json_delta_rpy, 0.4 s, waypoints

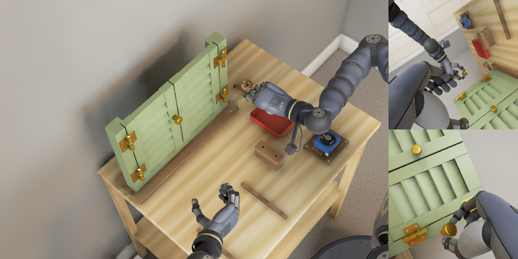R 575 -153 213, 69 -39 -62, 72 30 62, 10, tips 15 31 124, 16 66 125, 6 45 63, -10 42 56, -22 42 51. L 506 228 309, 77 -58 -29, 64 74 22, 55, tips 15 -11 124, 21 -82 125, 4 -82 125, -13 -83 121, -28 -84 109. Base. Camera 202 681 1481, 31 -44 -84, -87 -49 -7

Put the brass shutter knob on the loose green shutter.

{"right": {"position": {"x": 43.0, "y": 90.2, "z": 2.2}, "rotation": {"roll": -6.8, "pitch": -23.0, "yaw": 8.9}, "grip": 0.00, "thumb": {"thumb_x": 0.8, "thumb_y": 12.6, "thumb_z": -4.0}, "index": {"index_x": 1.3, "index_y": -12.2, "index_z": -4.1}, "middle": {"middle_x": 0.0, "middle_y": 0.0, "middle_z": -0.1}, "ring": {"ring_x": -0.1, "ring_y": 0.2, "ring_z": -0.1}, "little": {"little_x": 0.5, "little_y": -0.4, "little_z": 0.3}}, "left": {"position": {"x": -0.3, "y": -0.2, "z": 0.3}, "thumb": {"thumb_x": 0.1, "thumb_y": 0.6, "thumb_z": -0.1}, "index": {"index_x": 0.0, "index_y": 0.2, "index_z": 0.0}, "middle": {"middle_x": 0.7, "middle_y": -0.4, "middle_z": -0.1}, "ring": {"ring_x": 0.0, "ring_y": 0.2, "ring_z": 0.0}, "little": {"little_x": 0.1, "little_y": -0.5, "little_z": 0.0}}}
